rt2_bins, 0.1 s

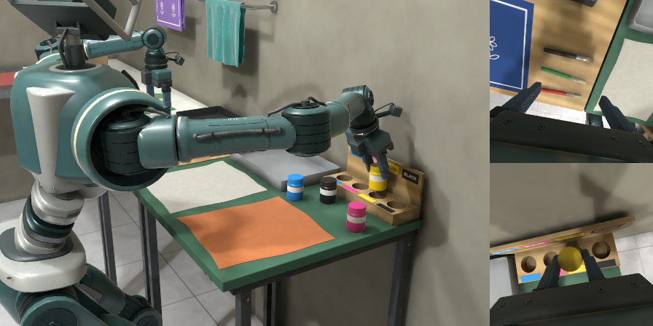R 678 -212 897, 43 0 -91, -2 -100 -1, 40. L 357 388 960, 0 0 -100, 0 -100 0, 110. Base. Camera -236 -1079 1387, 49 79 -36, 85 -52 0

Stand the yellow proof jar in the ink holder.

0 128 127 126 130 128 128 184 128 128 128 128 128 128 0 128 128 128
